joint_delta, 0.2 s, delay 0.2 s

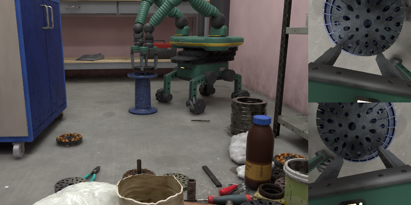R joints 9 46 22 105 -24 33 -59, 490 -128 318, 0 5 -100, 100 -9 0, 91. L joints -2 53 28 93 -31 41 -51, 502 12 318, -1 -4 -100, -100 7 1, 91. Torso joints 129. Base. Camera 1619 1762 569, -54 -81 -23, -83 55 0

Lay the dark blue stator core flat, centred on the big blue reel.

R509546503475499472483499 L485546501464500475497499 B500500500
